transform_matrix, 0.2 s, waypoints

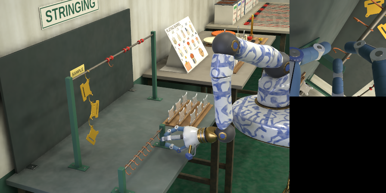R 423 332 65, 95 0 -31, 31 1 95, 26, tips 0 -21 146, 18 11 147, -19 11 147. Base. Camera -136 1674 855, 40 -83 -38, -91 -42 -4
matrix: 0.001 0.305 0.952 0.423 1.000 0.010 -0.004 0.332 -0.011 0.952 -0.305 0.065; gripper: 0.026; thumb: 0.000 -0.021 0.146; index: 0.018 0.011 0.147; middle: -0.019 0.011 0.147
base: 0.000 0.000 0.000

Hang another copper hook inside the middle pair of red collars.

matrix: 0.072 0.310 0.948 0.433 0.997 -0.012 -0.072 0.323 -0.011 0.951 -0.310 0.059; gripper: 0.016; thumb: 0.000 -0.016 0.147; index: 0.014 0.007 0.147; middle: -0.014 0.008 0.147
